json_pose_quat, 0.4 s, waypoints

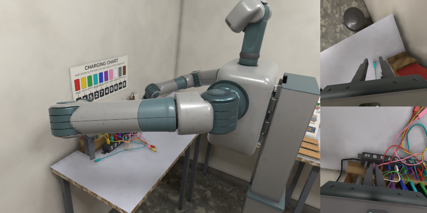R 661 -186 72, 43 0 -90, 0 100 0, 7. L 660 201 58, 0 0 -100, 95 -31 0, 42. Base. Camera -48 805 733, 44 -80 -41, -86 -50 6
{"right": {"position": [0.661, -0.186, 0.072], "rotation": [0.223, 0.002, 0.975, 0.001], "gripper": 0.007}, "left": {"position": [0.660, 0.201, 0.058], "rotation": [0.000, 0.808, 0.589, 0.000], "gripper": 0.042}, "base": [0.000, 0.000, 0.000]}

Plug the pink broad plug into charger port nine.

{"right": {"position": [0.665, -0.186, 0.068], "rotation": [0.146, 0.001, 0.989, 0.000], "gripper": 0.000}, "left": {"position": [0.660, 0.200, 0.058]}}
